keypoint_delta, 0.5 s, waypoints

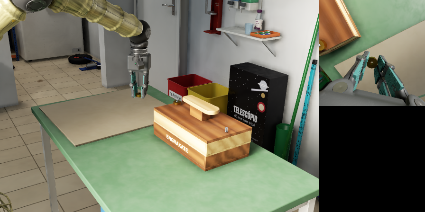R -77 480 1347, -1 100 -1, -98 -1 18, 25. Camera 633, 0 37 93, 100 0 0

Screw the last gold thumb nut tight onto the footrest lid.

R609462401484499526513499472
